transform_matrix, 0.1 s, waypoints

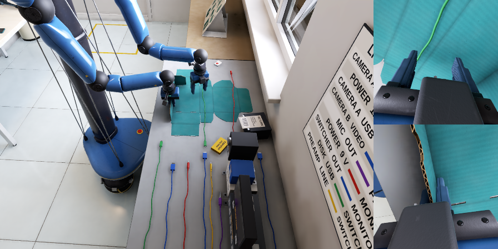R 417 107 758, -3 22 -98, 90 44 7, 7. L 507 258 784, 1 0 -100, -63 -77 0, 65. Base. Camera 955 -733 1720, -31 58 -75, 88 48 1
right matrix: -0.444 0.895 -0.029 0.417 0.872 0.440 0.217 0.107 0.207 0.071 -0.976 0.758; gripper: 0.007
left matrix: 0.773 -0.635 0.005 0.507 -0.635 -0.773 -0.003 0.258 0.006 -0.001 -1.000 0.784; gripper: 0.065
base: 0.000 0.000 0.000

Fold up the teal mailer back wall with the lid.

right matrix: -0.428 0.903 -0.042 0.415 0.878 0.427 0.215 0.106 0.212 0.056 -0.976 0.752; gripper: 0.000
left matrix: 0.513 -0.859 0.002 0.541 -0.859 -0.513 -0.002 0.237 0.002 -0.001 -1.000 0.769
base: -0.001 0.000 0.000
